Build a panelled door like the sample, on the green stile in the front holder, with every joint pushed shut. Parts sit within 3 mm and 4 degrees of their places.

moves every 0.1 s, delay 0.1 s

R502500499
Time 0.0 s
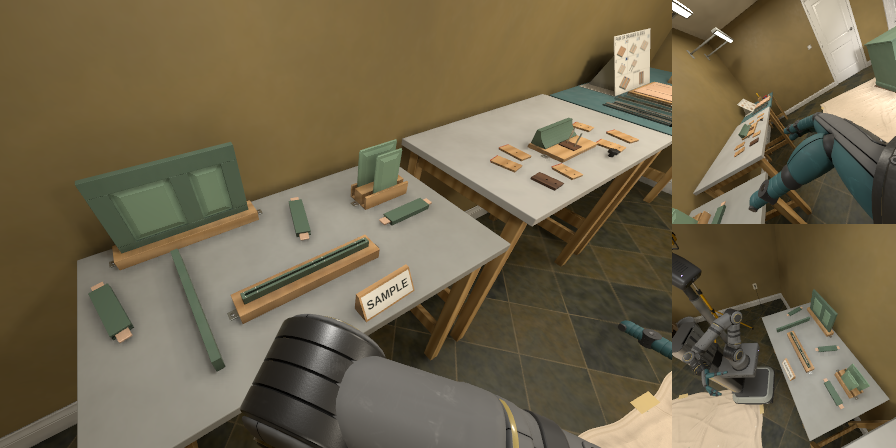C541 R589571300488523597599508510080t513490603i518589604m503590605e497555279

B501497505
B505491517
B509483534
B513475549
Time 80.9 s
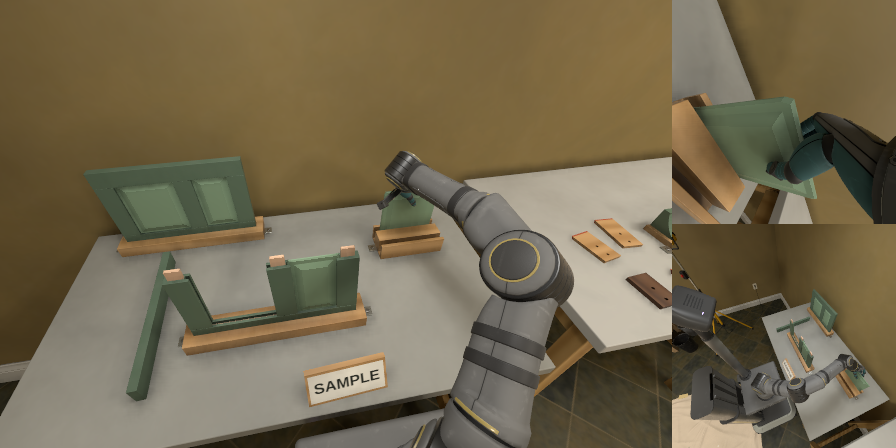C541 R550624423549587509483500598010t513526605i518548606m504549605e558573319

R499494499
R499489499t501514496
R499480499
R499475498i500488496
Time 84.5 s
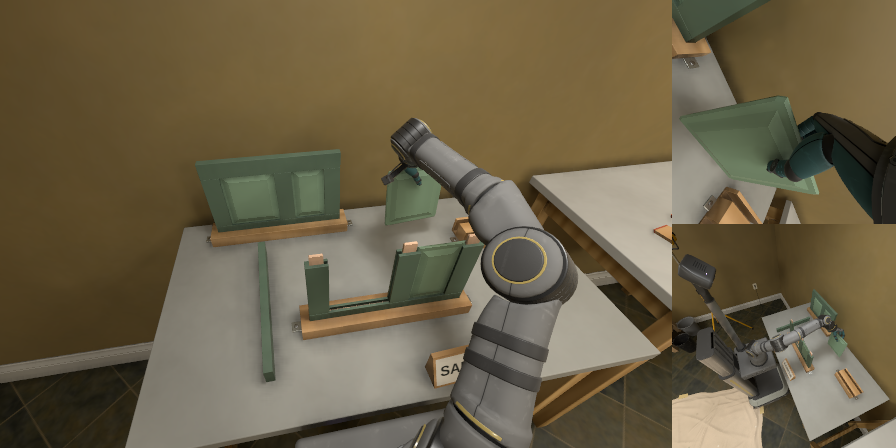C541 R550603421549586509483499598009t513527605i519548606m504549605e559565314

R477461456
R476460453500501501500
R475461451
R474462451500501502500
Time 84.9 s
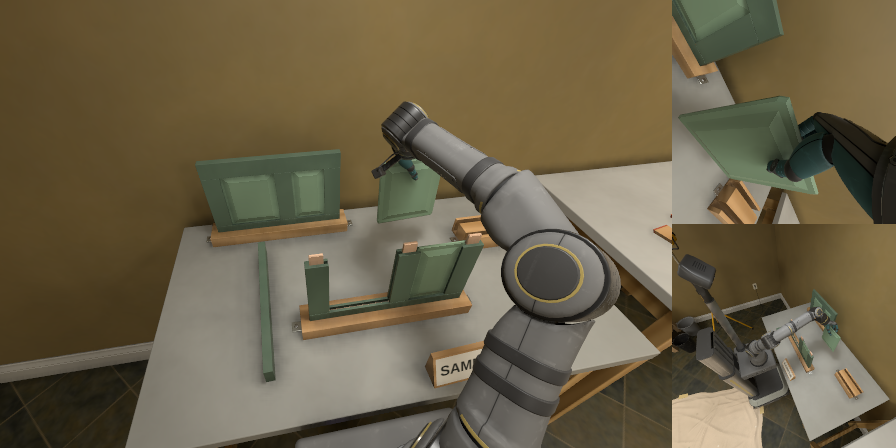C541 R542590406549587510484498599009t513527605i519548606m504549605e557555301

R474463450
R473465449t503515495i498488495
R473466448e490488469
R473467448499501501500e497493476
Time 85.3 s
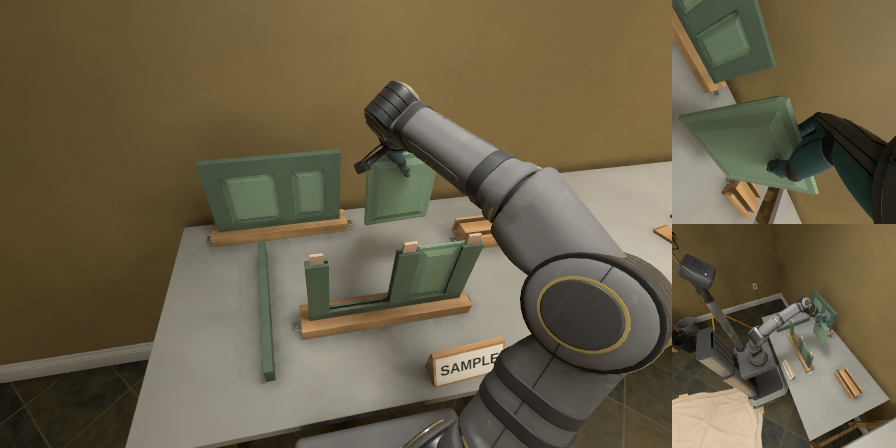C541 R532577389548587510484497599009t513527605i518548606m504549605e553548288

R473468448500501501500
R473469447
R473472447500501501500
R474476449
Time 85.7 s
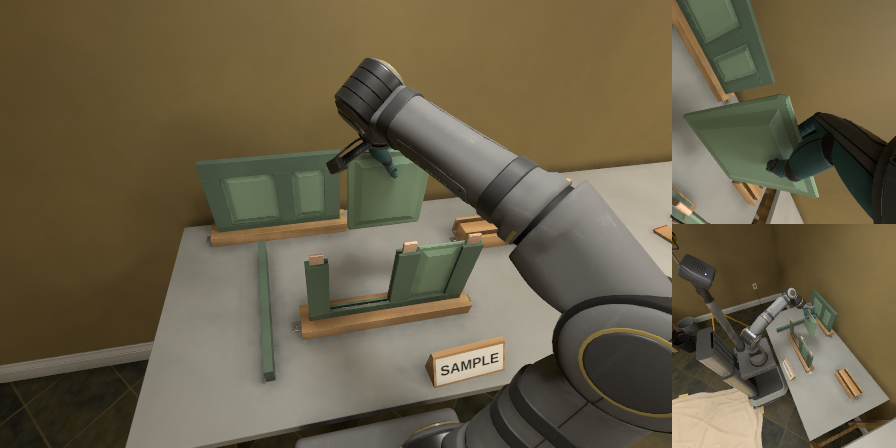C541 R522566371547588511485496599009t514527605i518548606m504549605e556548282

R479487458500501501500e503501501
R486496470500501501500
R494501483
R498501492499501501500
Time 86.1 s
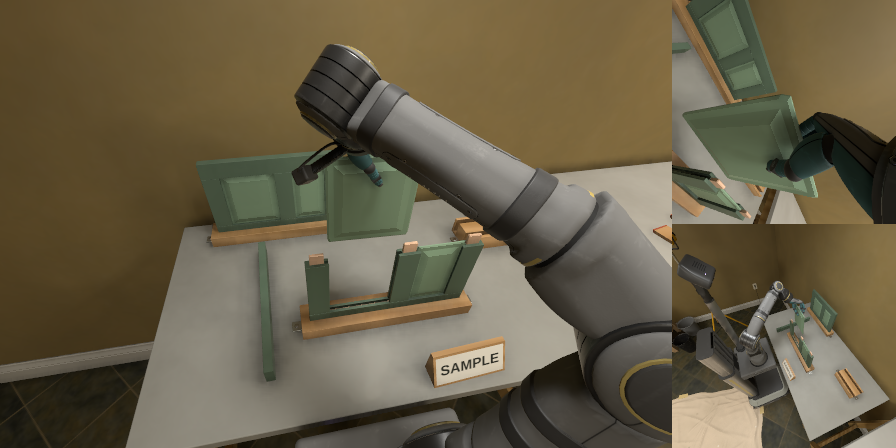C541 R514562358547588511486496599009t514527605i518548606m504549605e558549282

hold
hold
hold
Rt501514495
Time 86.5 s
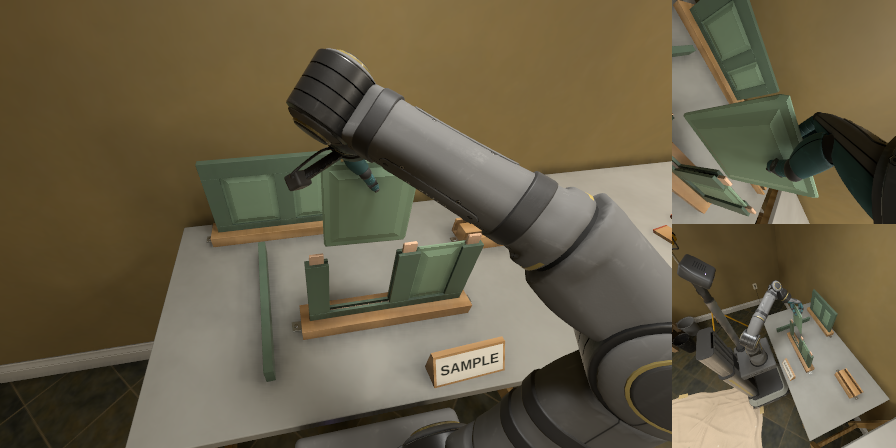C541 R514562357546588510486496599009t514527605i518548606m504549605e558548282

hold
R503499499
hold
hold
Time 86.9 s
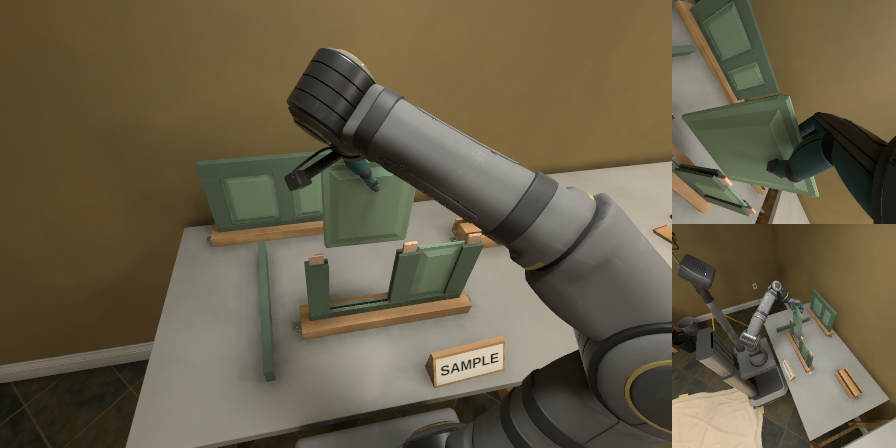C541 R514562357546588510486496599009t513527605i518548606m504549605e558549282

hold
hold
R502502498500499501500
R502503498500498501500
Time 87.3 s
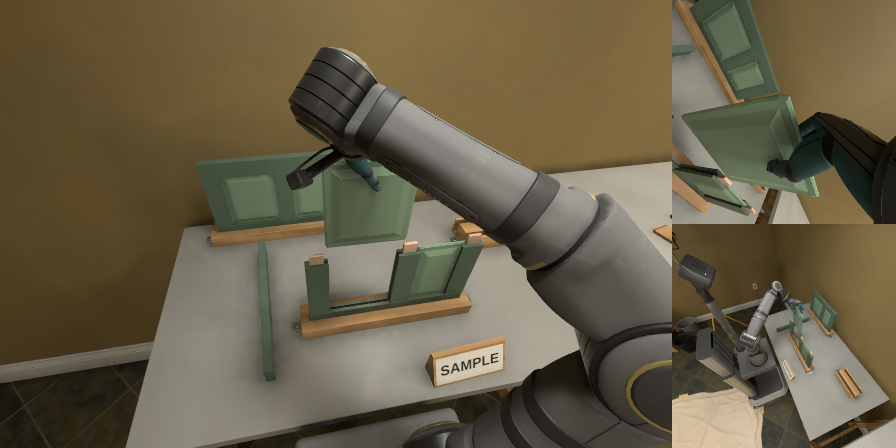C541 R514562357546588510486496599009t513527605i518548606m504549605e558549282

R501505499499497501500
R501505499499497501500
R501509499
R502512498
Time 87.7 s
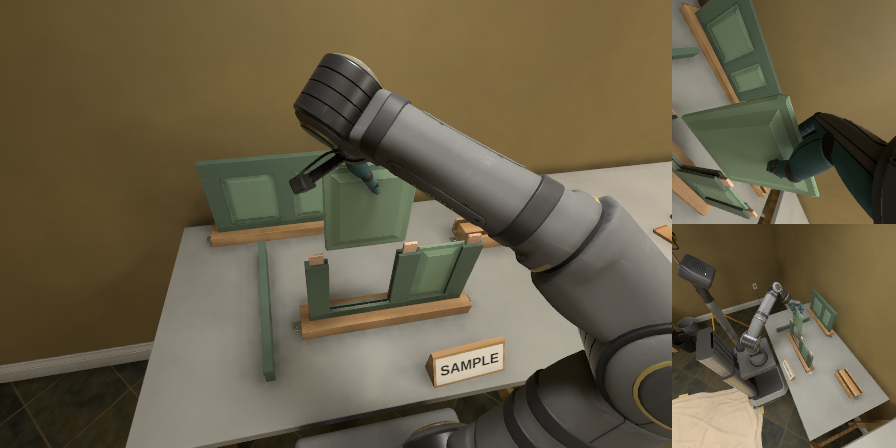C541 R514564357545589510483497599009t513527605i518548606m504549605e560550282

R501515499
R501514499
R502510499
hold
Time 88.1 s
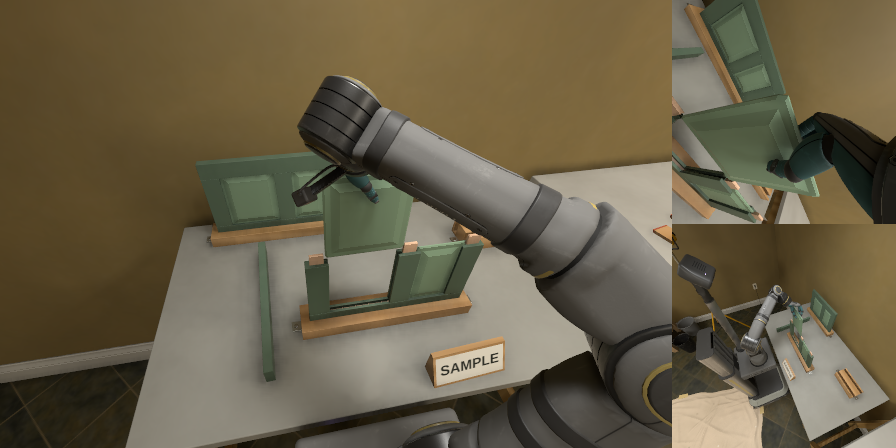C541 R514569357545589510483497598009t513527605i518548606m504549605e562551282

hold
hold
R500500498499500501500
R500502498
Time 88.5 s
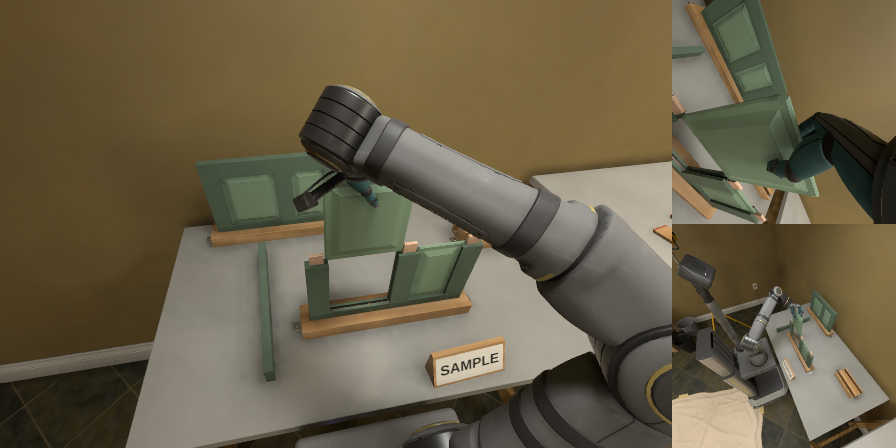C541 R514570357544589510483497598009t513527605i518548606m504549605e562551282

R500504499
R501506499
R502507499
R502506499
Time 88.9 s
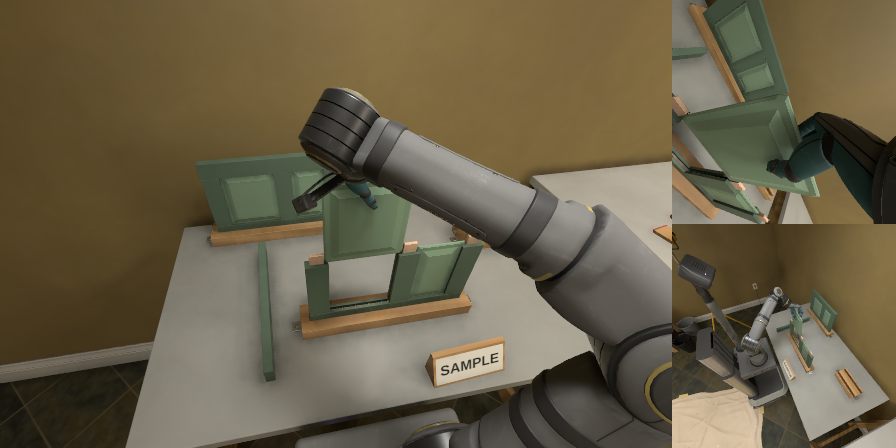C541 R513572357544589510483498599009t513527605i518548606m504549605e563551283

R502504499
hold
R501500498
hold
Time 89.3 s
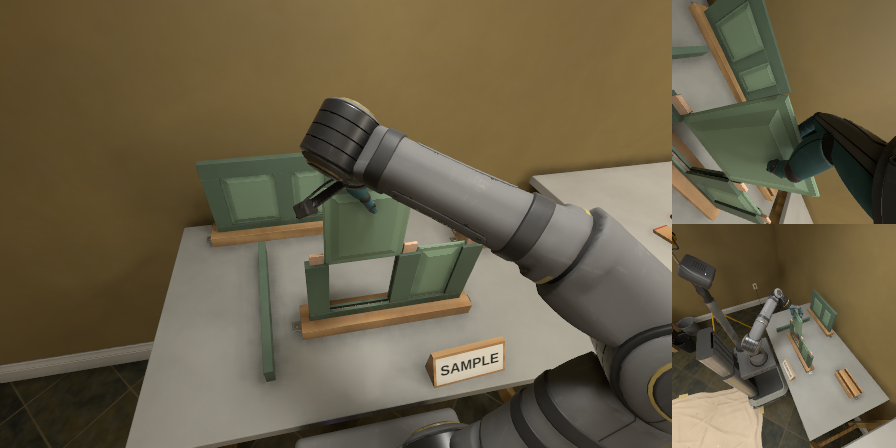C541 R514573357544589510483498599009t513527605i518548606m504549605e563551283

hold
R501509499e497499498
R501519499e500500498
R502528499t500514496e501500498
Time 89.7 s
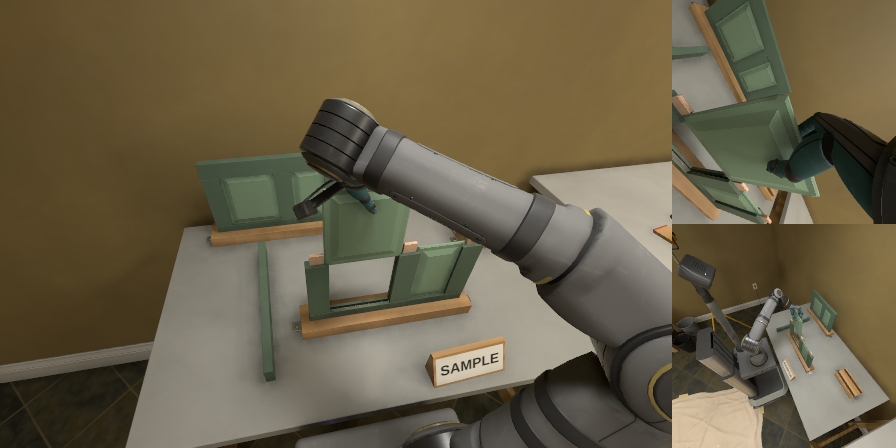C541 R513575357544589510483498599009t513527605i518548606m504549605e564551282

R501532498e502500499
R501539498e501500499
R501545498
R502549499
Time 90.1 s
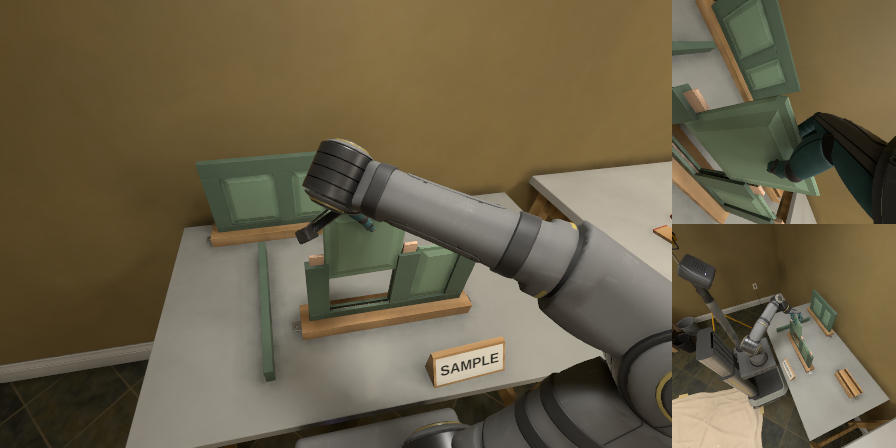C541 R513587357544589510483498599009t512526605i518548606m504549605e565552282

R501550499e495498501
R501545499e492496501
R501538498e490495501
R502528498e491495501
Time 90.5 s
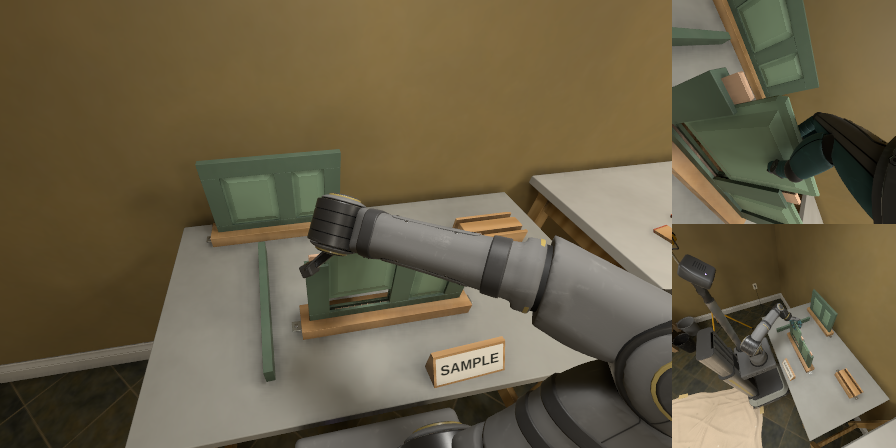C541 R513604357544589510483498599009t512526605i518548606m504549605e564551282

R502521498
R502517499
R501514499
R501509499
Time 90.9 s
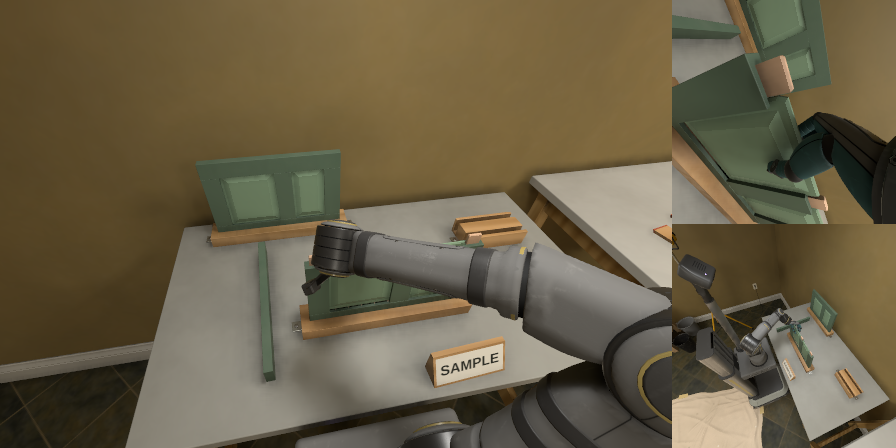C541 R513613357544589510483498599009t512526605i518548606m504549605e563551282

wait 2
R502502499t502511497i499491497m500498499
Rt501504499i500497499m500499500
Rt500499500i500501500m500501500
Rt500499500i500501500m500501500
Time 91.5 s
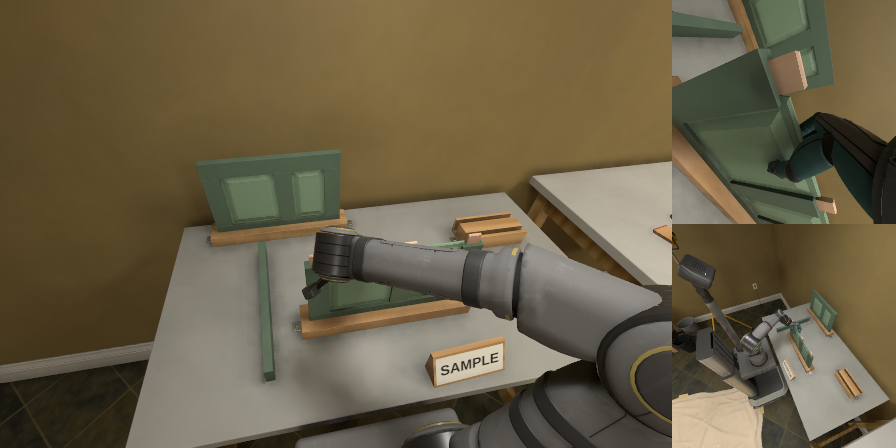C541 R513614357544589510483498599010t512526605i517548606m504549605e563551282

Rt500498500i500502500m500502500
Rt500498500i500502500m500503500
Rt500495500i500507499m500506500
Rt501495499i500510499m500507500
